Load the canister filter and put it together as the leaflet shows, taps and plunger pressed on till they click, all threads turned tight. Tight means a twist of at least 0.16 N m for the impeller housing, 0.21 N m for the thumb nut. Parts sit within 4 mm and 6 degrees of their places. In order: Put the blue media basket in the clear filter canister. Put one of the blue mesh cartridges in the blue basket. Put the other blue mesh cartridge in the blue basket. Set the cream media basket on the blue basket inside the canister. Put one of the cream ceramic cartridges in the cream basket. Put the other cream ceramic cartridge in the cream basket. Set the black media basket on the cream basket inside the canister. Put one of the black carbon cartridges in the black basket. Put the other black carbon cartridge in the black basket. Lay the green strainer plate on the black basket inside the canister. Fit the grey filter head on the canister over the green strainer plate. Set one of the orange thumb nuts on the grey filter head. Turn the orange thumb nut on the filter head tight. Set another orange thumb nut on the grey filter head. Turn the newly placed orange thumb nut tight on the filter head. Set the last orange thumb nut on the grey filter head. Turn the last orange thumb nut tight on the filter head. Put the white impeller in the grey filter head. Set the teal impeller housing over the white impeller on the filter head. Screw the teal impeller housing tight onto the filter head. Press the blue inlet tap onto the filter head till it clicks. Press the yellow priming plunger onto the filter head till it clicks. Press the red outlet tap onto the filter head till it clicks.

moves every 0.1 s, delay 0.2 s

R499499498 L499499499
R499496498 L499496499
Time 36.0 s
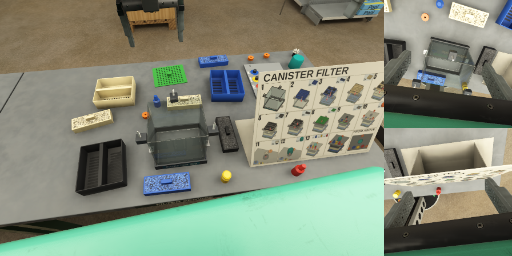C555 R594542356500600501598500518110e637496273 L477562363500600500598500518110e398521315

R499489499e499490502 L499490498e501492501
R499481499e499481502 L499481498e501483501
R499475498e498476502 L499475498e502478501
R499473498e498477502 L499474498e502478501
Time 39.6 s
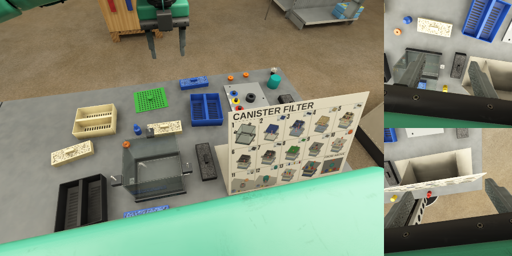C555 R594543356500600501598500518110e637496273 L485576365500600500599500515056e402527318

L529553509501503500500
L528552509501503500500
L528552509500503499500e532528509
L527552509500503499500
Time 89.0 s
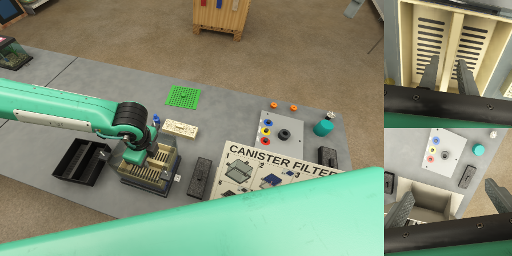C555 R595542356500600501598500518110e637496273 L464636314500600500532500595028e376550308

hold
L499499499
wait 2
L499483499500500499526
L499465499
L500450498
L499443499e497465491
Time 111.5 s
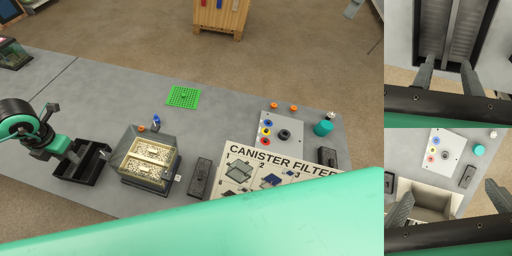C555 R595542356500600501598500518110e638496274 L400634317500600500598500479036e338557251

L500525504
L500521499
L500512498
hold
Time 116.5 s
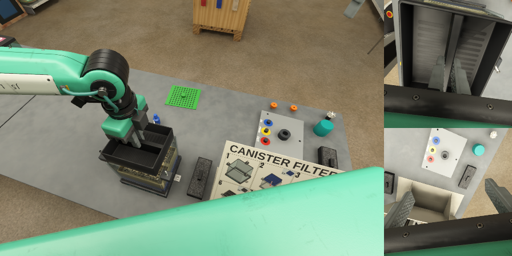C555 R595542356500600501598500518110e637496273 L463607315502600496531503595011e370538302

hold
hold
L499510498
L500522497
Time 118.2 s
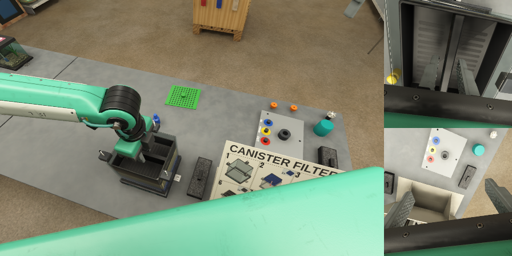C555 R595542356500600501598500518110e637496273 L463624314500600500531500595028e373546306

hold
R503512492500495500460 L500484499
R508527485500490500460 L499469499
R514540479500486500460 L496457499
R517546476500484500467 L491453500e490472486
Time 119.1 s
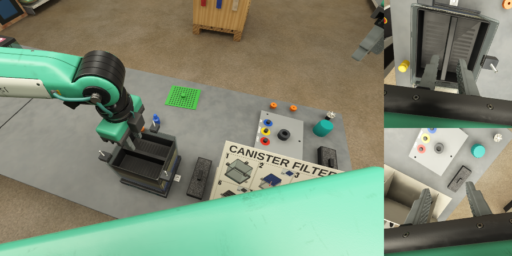C555 R602564346499600501591500542054e651520267 L458603315500600501531499595028e367534299

R516550473499483500500e500493473 L445477505
R518552474499482500500 L445479506
R518553475499482500500 L445481507
R518553475500483500500 L443483507
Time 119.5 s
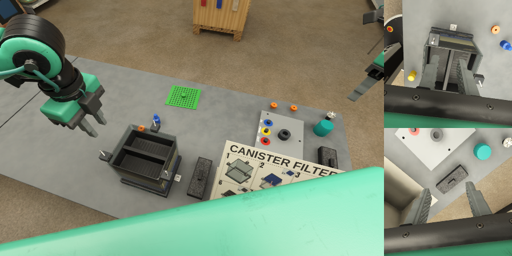C555 R609586337500600501577500564054e653521255 L437591318501600501531499595028e352532280

R517552475500484499500 L443485507e484506461
R516551475500484499500e497492500 L445486506e488504466
R516552476500483500500e498495506 L453488505
R515550478500484500500 L465492504
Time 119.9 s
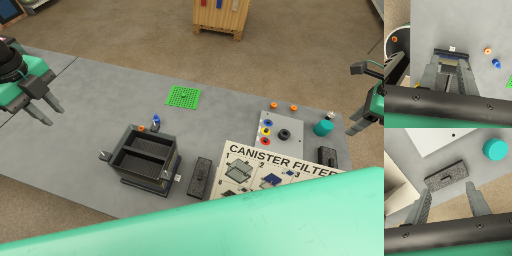C555 R616609326500600500558500582054e652518248 L413583321501600500531499595028e342535261

R512543483500488500500 L480496502
R509532488500492500500
R505518493
R501507497
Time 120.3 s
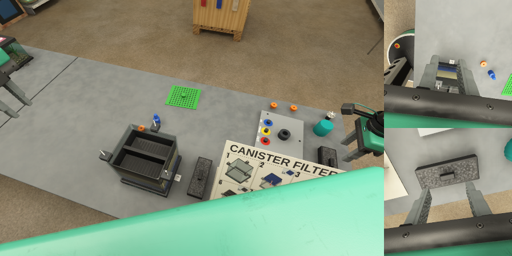C555 R622630318500600500538500592054e652518251 L398580323500600501531499595028e339538251

R499500499500500499500
hold
hold
hold
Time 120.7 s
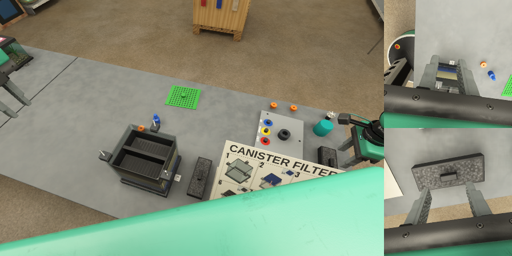C555 R623636316500600500535500594054e652519253 L398580323500600501531500595028e339537251

hold
R500498499
hold
R500498498
hold
R500499499
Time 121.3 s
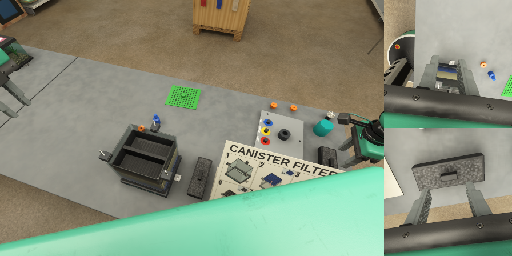C555 R623635316501600500535500594054e652519253 L398580323500600501531500595028e339537251

hold
R499505500
R498518502
R498528503501499501500
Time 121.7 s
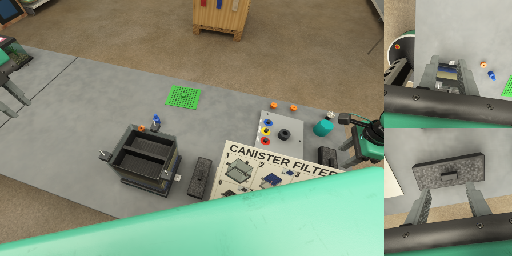C555 R623635316501600500535500594054e652519253 L398580323500600501531500595028e339537251

R499530502
R500523500500500500500
R499511498
hold
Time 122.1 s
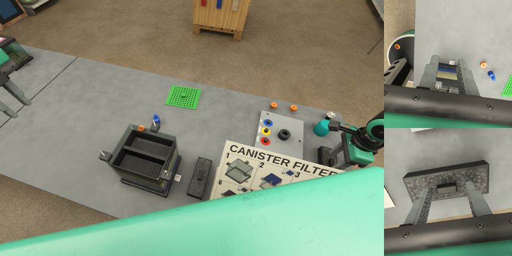C555 R623647317499600500534500594054e654526258 L398580323500600501531500595028e339537251

hold
hold
R500499500500500500468
hold
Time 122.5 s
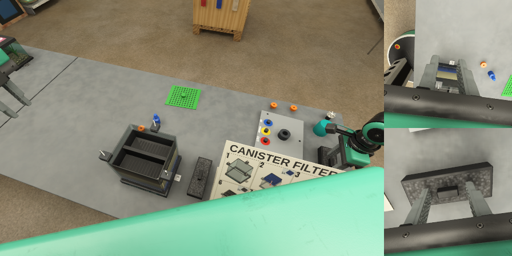C555 R623648317500600500534500594054e655528259 L398580323500600501531500595028e339537251

hold
hold
hold
hold
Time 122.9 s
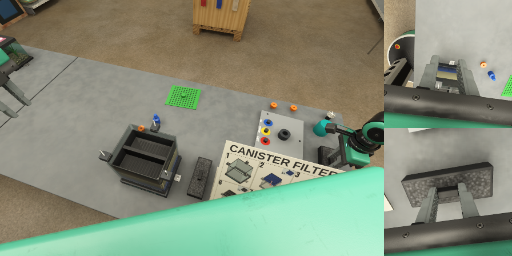C555 R623648317500600500534500594031e655528259 L398580323500600501531500595028e339537251

R499483499
R497466501
R490451505500503500500
R480445508500505500500
R471445512500507500500e499496489
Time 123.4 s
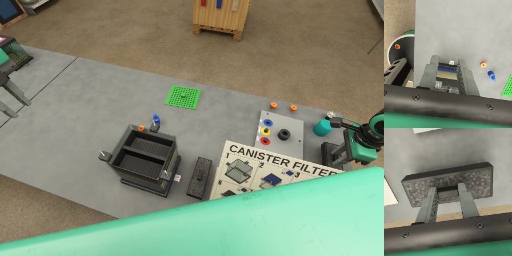C555 R622639318500600500535500594031e654524257 L398580323500600501531500595028e339537251

R465451515500509500500e503508499
R460456517500511500500e505517511
R456459518500512500500
R451462517500512500500
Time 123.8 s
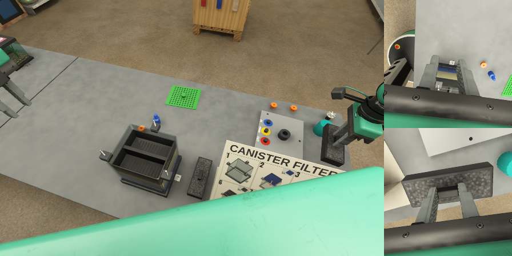C555 R609617324500600500546500589031e653521252 L398580324500600501531500595028e339538252

R450465516500513500500
R453471513500512500500
R458476511500511501500e491589558
R459478510501511500500e478584564 L500499499
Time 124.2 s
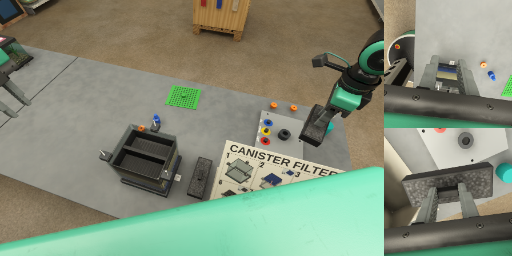C555 R589601331501600500561500579031e656537265 L398580323500600501531500595028e339537251

R457478508501511500500
R457480506500511500500e463542563
R457481505500511500500e466511556
R454481503500512500500e469491552
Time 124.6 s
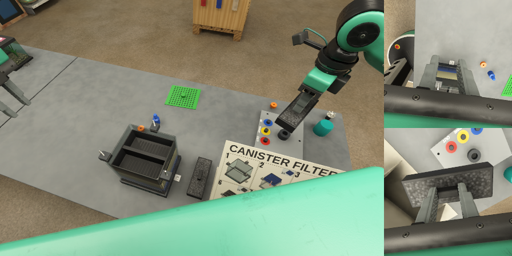C555 R571592335500600501574500568031e648570290 L398580323500600501531500595028e339537251

R453482501500513500500e467484549
R447481500500514500500e461480551
R442481498500515501500e458469548
R439482495500517501500e458458543
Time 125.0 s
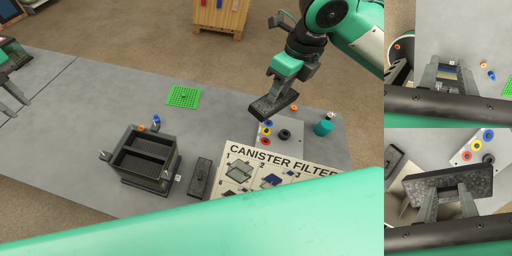C555 R552584337501600500585499553031e635570313 L398580323500600501531500595028e339537251

R439484491501517500500e456449537 Le500500501
R439486488501517500500e454443531
R440489485500517501500e451448525
R441492483500517502500e446466523
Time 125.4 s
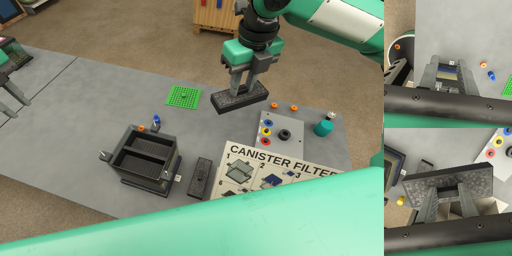C555 R526577334501600500595499531031e616553332 L398580323500600501531500595028e340537251

R440495480500517502500e439479522
R441499477500517501500e437488520
R442503474500517501500e435490515
R444508472500516501500
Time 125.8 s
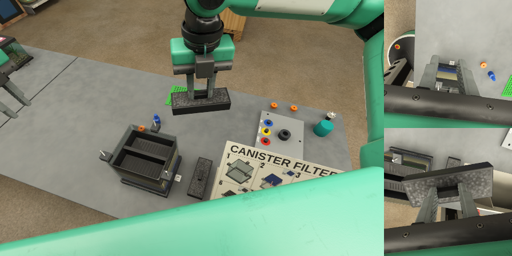C555 R500575328501600500600499506031e593536343 L398580323500600501531500595028e340537251

R446514470501515502500
R450521470500514502500
R455529470500513502500
R464539475500511501500
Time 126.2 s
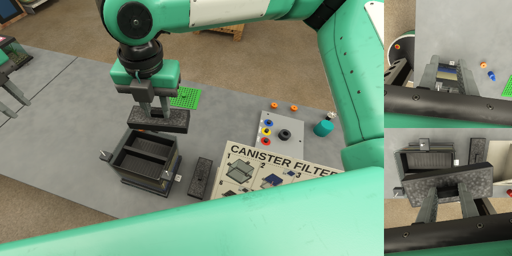C555 R476579316501600501599499483031e566532348 L398580323500600501531500595028e340537251

R473546480500508501500
R485544488499504502500
R495534494499501502500
R501518498
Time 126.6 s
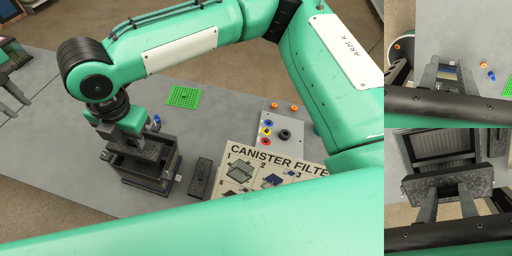C555 R462597307501600501595499469031e545537348 L398580323500600501531499595028e340537251

hold
hold
hold
hold
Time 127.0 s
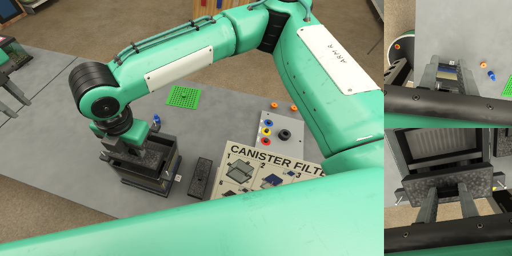C555 R461604306500600500595500469031e543543349 L398580323500600501531500595028e340537251

R501499499 L501499499499500500500
hold
hold
hold
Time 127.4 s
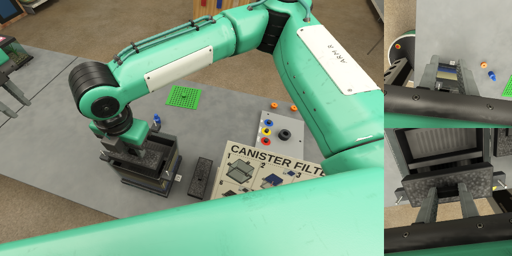C555 R461604306500600500595500469031e543544349 L398580323500600500531500595028e340537251

hold
R502499499
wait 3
R500509499500501500500
R499519499
R499520499
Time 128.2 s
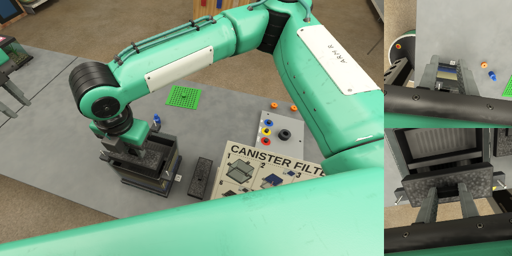C555 R461604306500600500595500469031e543544349 L398580323500600500531500595028e340537251

R500515499e498505500
R501508499e499502500
hold
hold
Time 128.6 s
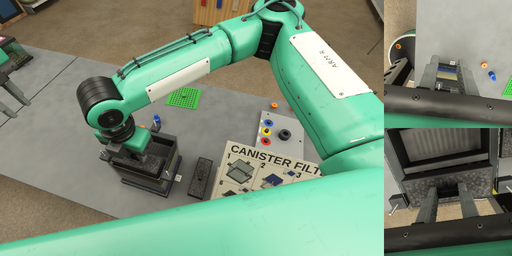C555 R460611306500600500595500468031e542547349 L398580323500600500531500595028e340537251

hold
R502497499
R502492499
hold
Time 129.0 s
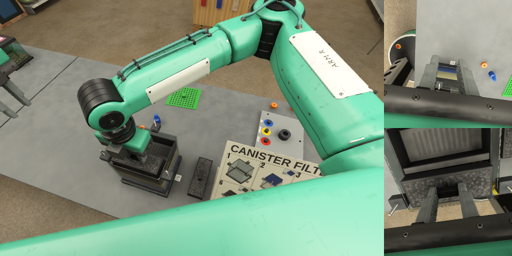C555 R460612306500600501595501468031e542547349 L398580323500600500531500595028e340537251

R501495499
hold
hold
R500504498
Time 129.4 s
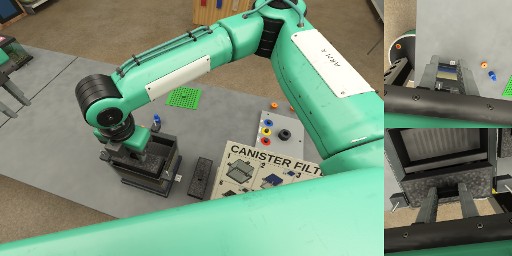C555 R461610306500600500595500468031e542546349 L398580323500600500531500595028e340537251

R500508497
R500506497
hold
hold
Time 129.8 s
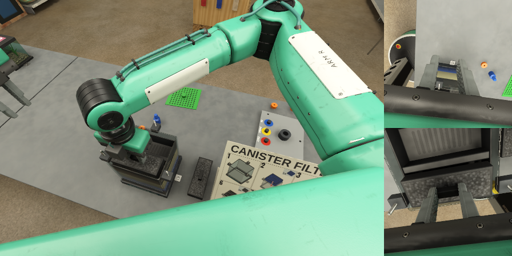C555 R460612306500600500595500468031e542547349 L398580323500600500531500595028e340537251

hold
R502511500
R501522500
R501523499
R501517499
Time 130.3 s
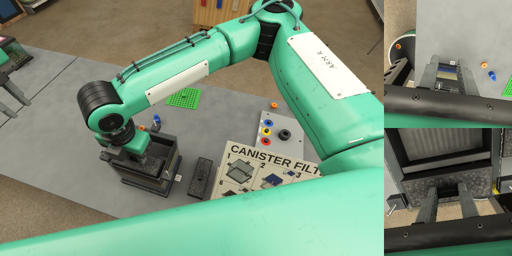C555 R460614306500600500595500468031e541549349 L398580323500600500531500595028e340537251

R501509499
L502499499
hold
hold
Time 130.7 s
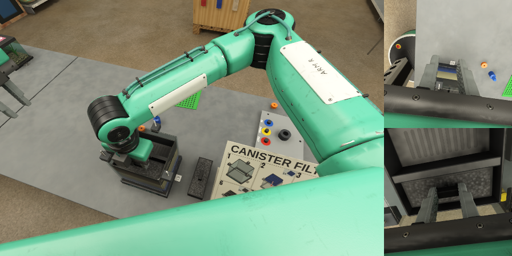C555 R460622306500600500595500468031e541554349 L398580323500600500531500595028e340537251

R502500499500500500511
hold
hold
hold
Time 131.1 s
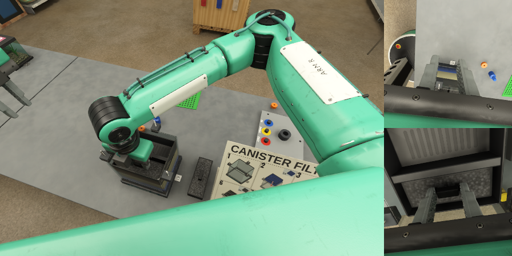C555 R460622306500600500595501468042e541554349 L398580323500600500531500595028e340537251

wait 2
R501482499
R502464500
R508456503499500500500e513476502
R518459507497500501500e527478503
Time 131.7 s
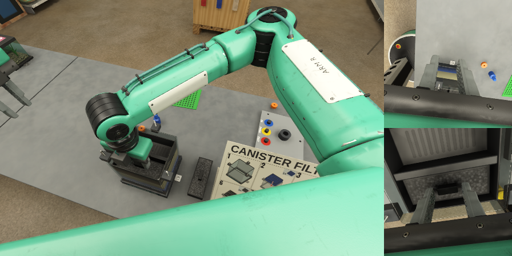C555 R460617306500600500595500468042e541553349 L398580323500600500531500595028e340537251

R535473514494500502500
R549490520491500503500
R557499523489500503500
R559502524489500503500
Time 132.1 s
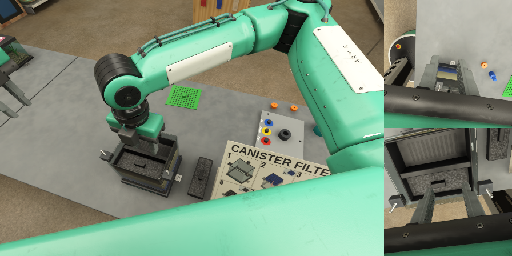C555 R471603310498600494595500468042e554544350 L398580323500600500531500595028e341537252

R559503524490500503500
R558504522490500503500
R552513516490500503500
R543524508491501502500
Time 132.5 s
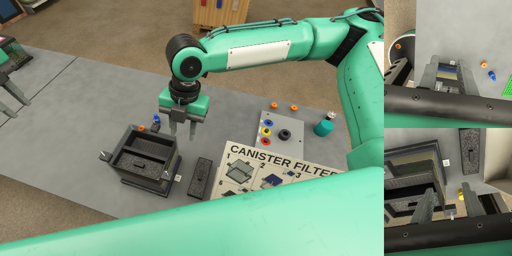C555 R495604321492597479595501468042e587552346 L398580323500600500531500595028e340537251

R527534497494500501500e527518485
R511539487497500500500
R500541482
R496539480
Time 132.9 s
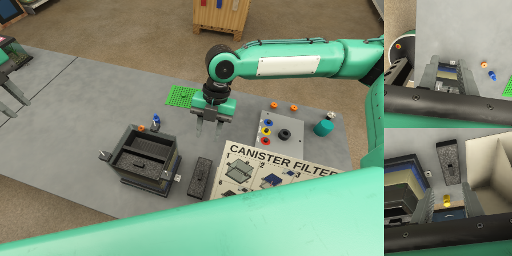C555 R510616323489594468595500468042e608560337 L398580323500600500531500595028e339537251

R495533482
R496526485
R498514491
R500505496
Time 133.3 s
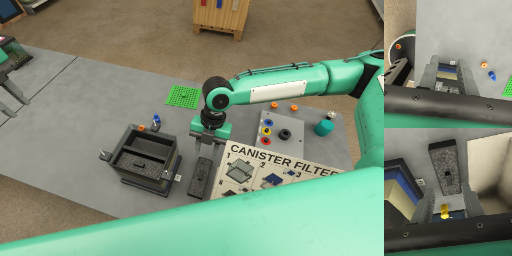C555 R509631315489594468595500467042e607569337 L398580323500600500531500595028e340537251

hold
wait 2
R498508493500500501492
R496517486
R495522483
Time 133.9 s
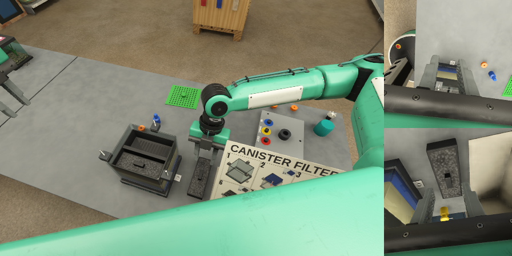C555 R508634314489594468595500467042e606571337 L398580323500600500531500595028e340537251

R496523485
R497521488e493511500
R498517492
R500509495
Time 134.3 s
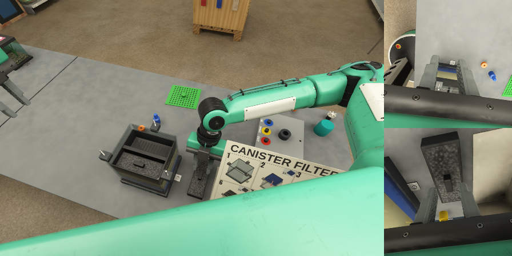C555 R506643308489594468595500467034e603577337 L398580323500600500531500595028e340537251

R501503498
hold
hold
R501499499500500500466
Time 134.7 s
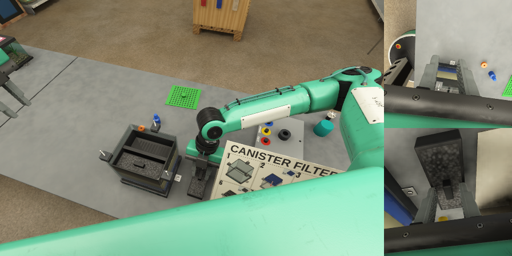C555 R505648306489594468595500467034e602580337 L398580323500600500531500595028e340537251

hold
hold
hold
hold
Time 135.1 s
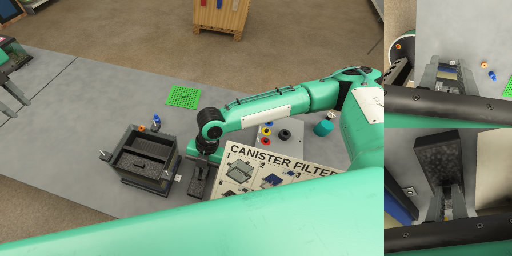C555 R505648306489594468595500467011e602580337 L398580323500600500531500595028e340537251

hold
R503484507
R506466516
R508452524
R510446528
R511441531e513464499
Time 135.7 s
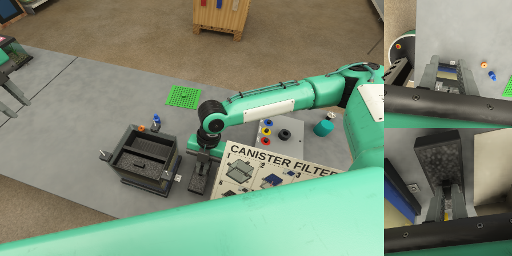C555 R506641310488594468595500467011e604576337 L398580323500600500531500595028e340537251

R511442531e509464499
R510441532500499500500
R506443529500496500500
R494449521500485500500
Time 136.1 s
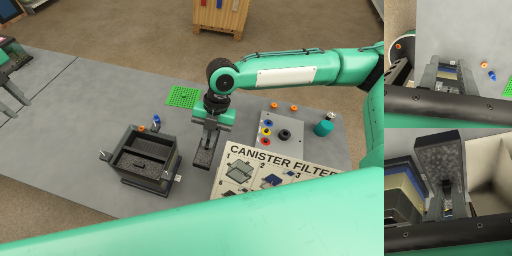C555 R511617322488594468595501467011e610561336 L398580323500600500531500595028e340537251

R481460511500474499500
R466475499500463499500
R456487490500456500500
R452494485500453500500e422491522
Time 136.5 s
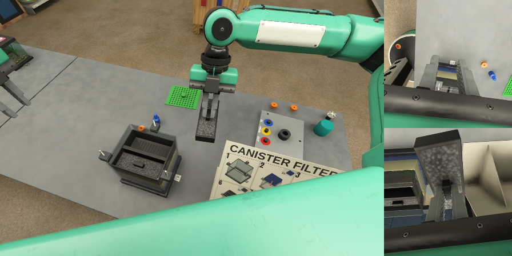C555 R509596332496594466599500488011e603551340 L398580323500600500531500595028e339537251

R452496484500453501500e423478514 Le500500501
R452497483500453501500e424465505
R454500485500454501500e426460496
R458506488501459501500e435474493
